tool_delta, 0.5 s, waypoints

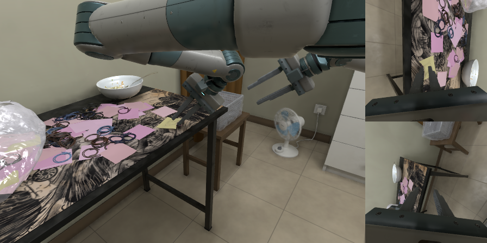R 249 280 744, -69 61 39, 53 79 -31, 50. L -23 351 704, -58 77 28, -69 -64 34, 15. Camera 1136, -1 46 89, 100 2 0

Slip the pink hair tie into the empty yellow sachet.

R500500500 L500500501500500500485
